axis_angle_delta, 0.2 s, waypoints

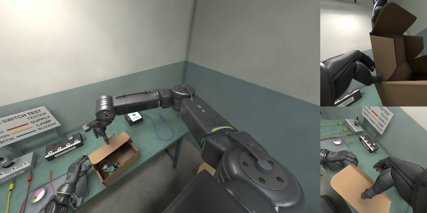R 513 -17 1068, -26 12 -96, 93 31 -21, 74, tips 13 -4 105, 18 83 105, 3 82 105, -11 83 102, -23 81 89. L 538 82 929, 51 -68 -52, -53 23 -82, 19, tips 12 -23 104, 17 -56 106, 3 -54 105, -11 -49 103, -23 -51 92. Base. Camera 121 -52 1503, 61 -47 -64, -61 -79 0

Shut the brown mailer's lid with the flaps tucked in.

right position: -0.1 1.6 -1.8; rotation: -0.23 0.95 -0.19 9.1; gripper: 7.5; thumb: 0.0 0.0 0.0; index: 0.0 0.1 0.1; middle: 0.0 0.0 0.0; ring: 0.0 -0.1 0.0; little: 0.0 0.0 0.0
left position: 0.0 -0.1 0.0; rotation: 0.79 0.62 0.05 0.7; gripper: 1.8; thumb: 0.0 -0.1 -0.1; index: 0.0 0.0 -0.1; middle: 0.0 0.0 0.0; ring: 0.0 -0.1 0.0; little: 0.0 -0.1 0.0
base: 0.0 0.0 0.0
